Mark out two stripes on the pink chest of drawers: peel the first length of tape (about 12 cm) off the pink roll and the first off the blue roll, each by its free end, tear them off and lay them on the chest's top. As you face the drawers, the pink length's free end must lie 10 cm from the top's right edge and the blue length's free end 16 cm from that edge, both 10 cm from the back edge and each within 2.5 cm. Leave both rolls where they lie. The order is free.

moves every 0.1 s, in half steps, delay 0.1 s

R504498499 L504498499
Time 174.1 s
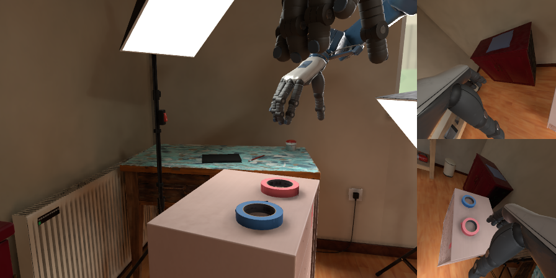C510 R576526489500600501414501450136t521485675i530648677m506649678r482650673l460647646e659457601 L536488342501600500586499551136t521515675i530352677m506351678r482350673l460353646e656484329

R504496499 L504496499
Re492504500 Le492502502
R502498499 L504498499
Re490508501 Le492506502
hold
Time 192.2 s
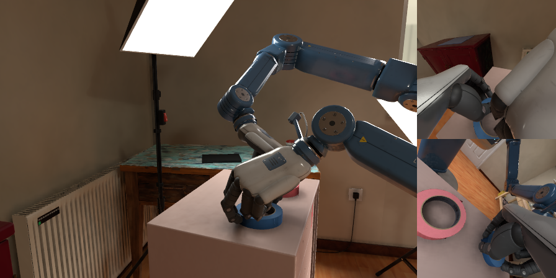C510 R535572436482595475580499441001t522550677i523584679m509562606r486557594l470556585e576469546 L518573414479590537593507537011t522450676i533418678m509419677r486439579l469441572e643560337

Rt499504500i500493500
Rt499505500i500493500
Rt500505500i501493500
Rt500505500
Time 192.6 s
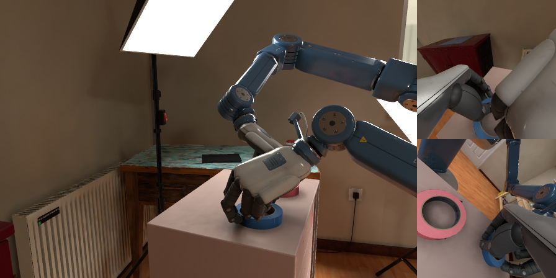C510 R535572436482595475580499441000t521556677i523578680m509562606r486557594l470556585e576469546 L518573414479590537593507537011t522450676i533418678m509419677r486439579l469441572e643560337

Rt500503499i501492498
Rt501515494i502484494m500500497r500500497l500500498
Rt503526489i504475489m500499495r500500496l501500496
Rt504534485i506470486r500500496
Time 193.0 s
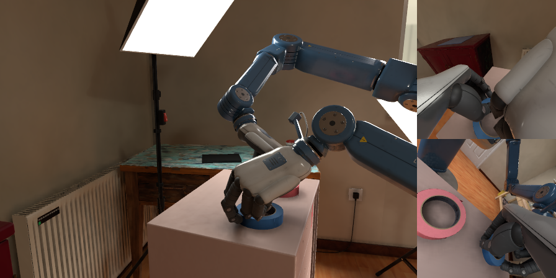C510 R535572436482595475580500440000t521555677i524571678m509561603r486557592l470556583e576469546 L518573414479590537593507536011t522450676i533418678m509419677r486439579l469441572e643560337

Rt504535485i505472487m500500495r500500496l501501496
Rt503528490i503476490m500500495r500500496l501501496
Rt503528489r500501496
Rt503525490i504476490m500500496r500501496l500501497
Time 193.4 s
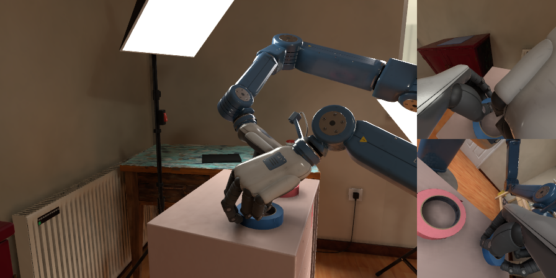C510 R535572436482595475580499440000t521557677i525572678m509561597r486557587l470557578e576469546 L518573414479590537593507536011t522450676i533418678m509419678r486439579l469441572e643560337

Rt502519493i501484494m500500496r500501496l500501497
Rt502517494i501487495m500500496r500501496l500501497
Rt503520493i503484494m500500496r500501496l500501497
R500498500t503525490i504478491m500501497l500501497
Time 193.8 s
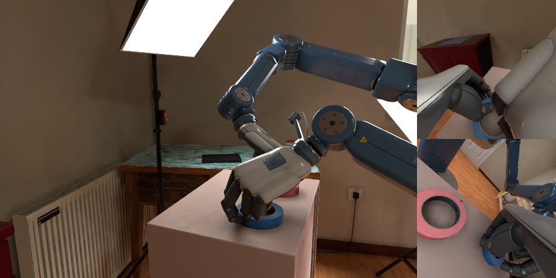C510 R535572436482595475580499440000t521557677i524573678m509561592r486558582l469558574e576469546 L518573414479590537593507536011t522450676i533418678m509419678r486439579l469441572e643560337

R493498510501496502500t504528489i505474489m500502498r499502498l500501498
R486498523501492502500t504530487i505471487m500502498
R478496533500490500500t504533486i505468485m500502499r499502499
R471498537500488500500t505533486 Lt500472489
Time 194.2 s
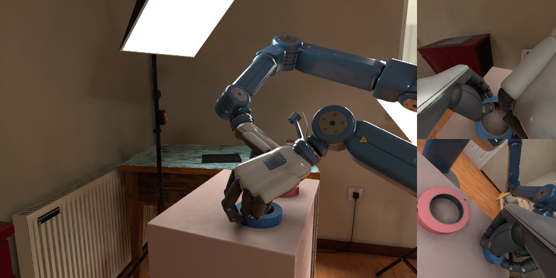C510 R532572439483595474583500444000t521558676i524572678m509563589r486560580l469559572e576470548 L518573414479590537593507537011t524451676i533417678m509420677r486439579l469441572e643560337

R459498539500486500500 L504498499
R448498536502484501500
R442498531502484501500t505530487i505471487r500501499
R440498522502486501500t505533486i505468485 L501498498500500500500
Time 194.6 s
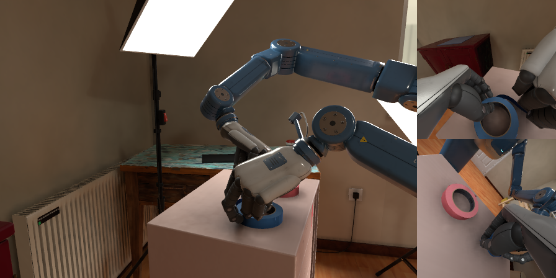C510 R522572447486595472588499453000t521558676i524572678m509564589r486561580l469559572e574474546 L518573414479590537593507536011t523451676i533418678m509420677r486439579l469441572e643560337

R439498512502486499500
R437498504502486501500e462508428
R443500496502488501500e463508423
R454500493501490504500
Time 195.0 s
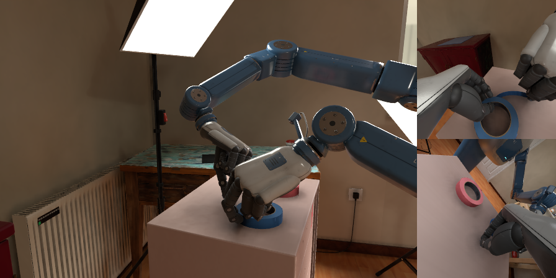C510 R509572449489595470592499462000t521558676i525573678m509564589r486561579l469559572e568475535 L518573414479590537593507537011t523451676i533418678m509420677r486439579l469441572e643560337

R477500498499494517500
R496498507492498531500
R510498512490500538500t505529487i504471487 L504496501
R512500511488500539500t506533485i505468485
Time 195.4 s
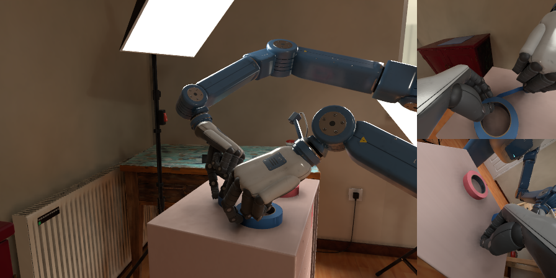C510 R505572449475591466593512464000t521558676i525573678m509564589r486561579l469559572e571475541 L518573414479590537593507536011t522451676i533418678m509420677r486439579l469441572e643560337

R511500509486500539500
R510498507488500537500t506532486
R510496505491500526500
hold
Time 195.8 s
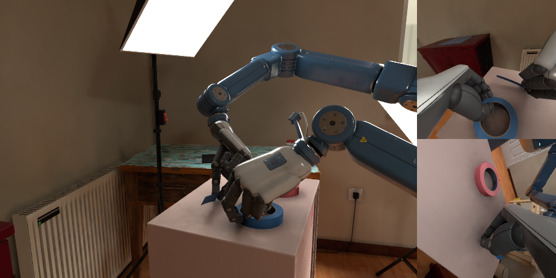C510 R506572450455580460587531463000t521558676i524573678m509564589r486561579l469559572e579476554 L518573414479590537593507536011t522451676i533418678m509419677r486439579l469441572e643560337

R504496499 L501498498
Rt505526490i504475490m500500499
Rt505518493i503482493m500501498r500501498l500501499
Rt505515495i502486495r500501499
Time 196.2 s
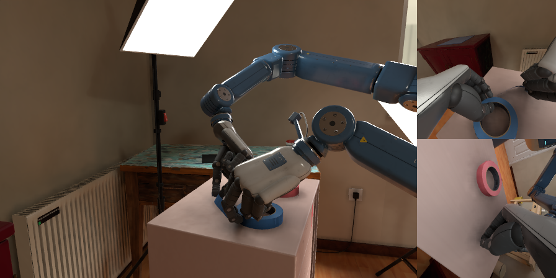C510 R506572450454579459587531462000t521558676i525572678m509564588r486561579l469560572e579477555 L518573414479590537593507536011t522451676i533418678m509419677r486439579l469441572e643560337

Rm501500500
Rm500499501l501499501
Lt500472489
R502496499 Lt500475491i498513496m499511495
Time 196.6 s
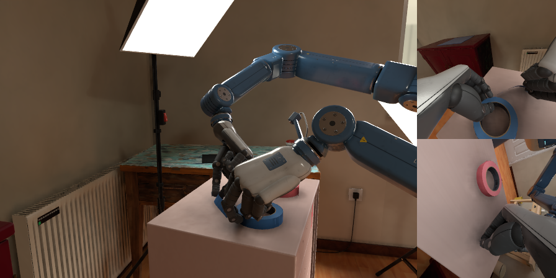C510 R506572450454579459587531462000t521558676i524573678m509564588r486562579l469559572e579477555 L518573414479590537593507536011t522451676i533418678m509419677r486439579l469441572e643560337

R502488501501506498500 Lt500488497i499506498m500505498
R502478501505512496500 Lt501500500i500499500m501500500
R501462504508520493500t504517494i502485495r499500500 L504498501t500501500m500499500
R499450504512528490500t505520493i503482493 Li500499500
